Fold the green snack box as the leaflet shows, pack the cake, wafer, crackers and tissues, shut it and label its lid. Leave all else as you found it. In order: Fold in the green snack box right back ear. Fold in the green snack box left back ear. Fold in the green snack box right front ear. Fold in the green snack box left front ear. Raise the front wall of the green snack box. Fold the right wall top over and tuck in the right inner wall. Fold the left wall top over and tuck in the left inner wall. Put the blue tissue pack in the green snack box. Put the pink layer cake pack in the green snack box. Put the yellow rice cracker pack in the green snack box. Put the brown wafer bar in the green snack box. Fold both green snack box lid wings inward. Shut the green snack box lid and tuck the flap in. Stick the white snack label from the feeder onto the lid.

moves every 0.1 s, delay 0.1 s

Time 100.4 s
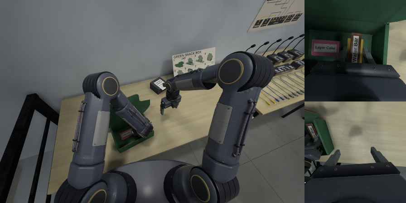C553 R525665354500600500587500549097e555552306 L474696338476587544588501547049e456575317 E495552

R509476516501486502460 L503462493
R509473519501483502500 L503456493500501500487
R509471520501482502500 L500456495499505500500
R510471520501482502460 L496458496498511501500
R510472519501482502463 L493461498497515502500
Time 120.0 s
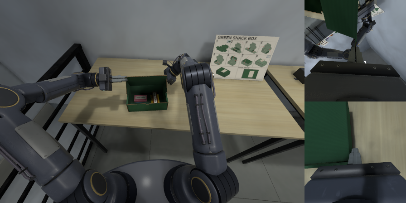C553 R509649394438579497495500600000e535572323 L467605361600499505496437578002e397566291 E495552

L501508491534500503500
L501511490542500503500
L500514492546499503500
L500514494548499503500
L500514496548499503500
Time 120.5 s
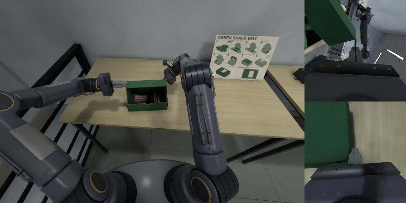C553 R509649394438579497495500600000e535572324 L467611357600500504499402518002e393569289 E495552

L500514498547499503500
L500512500542500502500
L500510502535500502500
L501507502526499501500
L501503501515499501526
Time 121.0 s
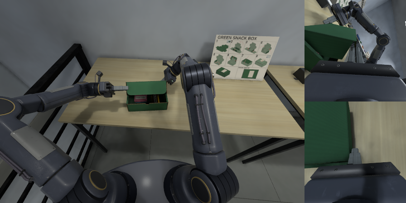C553 R509649394438579497495500600000e536572323 L467618357600500504503419442002e387578290 E495552

L501497498495499500500
L500492496475499498500
L500488496464499498500
L498488497460500498500
L491489498468500498500
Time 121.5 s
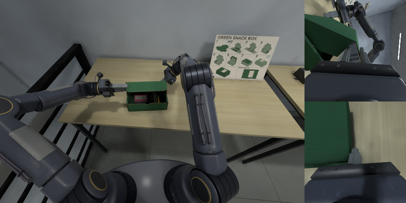C553 R509649394438579497495500600000e535572323 L467615356600500505502403475028e389574289 E495552

L482492498477500499500
L474495498487500499500
L470497498496501500540
L477495497507505504540
L487492497517509510540
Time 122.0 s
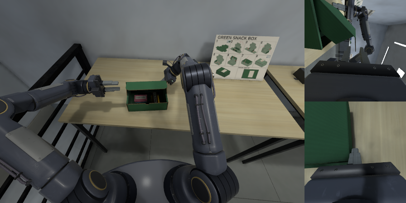C553 R509649394438579497495500600000e536572324 L454612356600501504501400503028e389571286 E495552

L499489497528514515540
L507488497535518518540
L510486498538520520540
L511486500539520520540
L510488501539519520533
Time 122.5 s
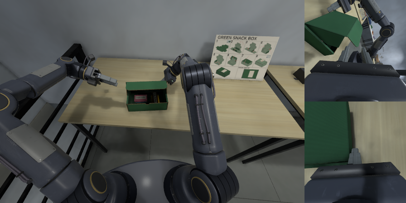C553 R509649394438579497495500600000e535572323 L456605355590541484523426437053e397564288 E495552

L510488501538518520500
L510489503538519520500
L512491504536518520500
L516491504529515520500
L522491504520511520500
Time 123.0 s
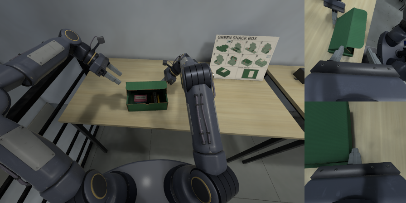C553 R509649394438579497495500600000e535572324 L462600357563578498509490401072e406553282 E495552

L536496505509506524500
L550500506501502528500
L557502506499500530500
L557503505499500530500
L547502503499499525500
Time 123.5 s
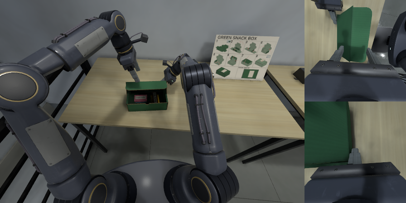C553 R509649394438579497495500600000e535572323 L485599361522598501504500400072e425551292 E495552

L532502502499499517500
L516501500500500509500
R499499499 L504500499
hold
L500500499500500500500
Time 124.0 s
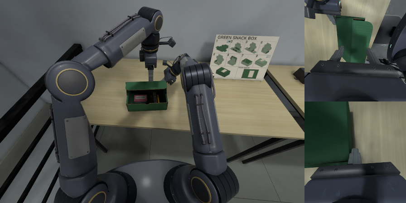C553 R509649394438579497495500600000e535572323 L496600362500600500505500400072e448555301 E495552

hold
hold
hold
L498499499
R499499500
hold
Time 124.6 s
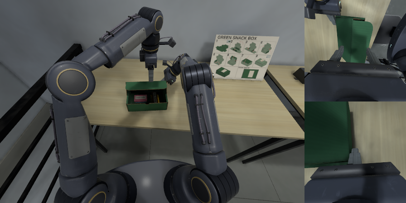C553 R509649394438579497495500600000e535572323 L496600362500600500505500400072e448555301 E495552

L499500499
hold
hold
R507499505 L508513498
R513498509 L515527498
R512499502 L512534500
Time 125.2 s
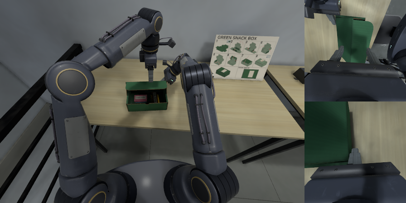C553 R511648396438579497495500600000e537574325 L498604362500600500505500400072e449556302 E495552

R505499491 L504535501
R501499490 L499536502
R500499496 L498536504
L499533507
L499528508
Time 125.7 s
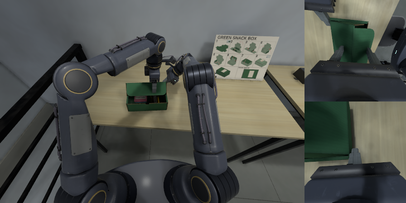C553 R513648394438579497495500600000e537572324 L500624363500600499505499400072e447560306 E495552

L499523505
L499520501
L499519497
L499518493
L500517489e493502502
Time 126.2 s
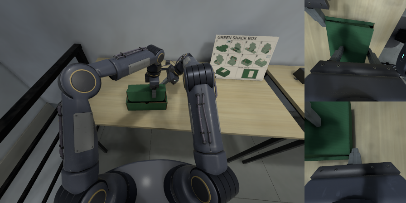C553 R513648394438579497495500600000e537572324 L500634364500600501504501400073e447561308 E495552

L500517486
L500515488
L500513491
L500509495
L499505497
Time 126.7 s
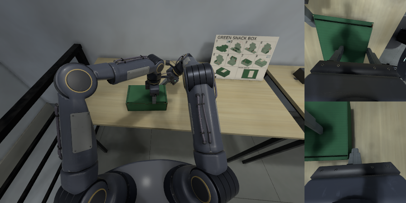C553 R513649394438579497495500600000e537572324 L500641360500600502505502400072e445561308 E495552

hold
L499501498
hold
hold
R514491508500501500500 L499486498
R529482515 L495472499499500500460
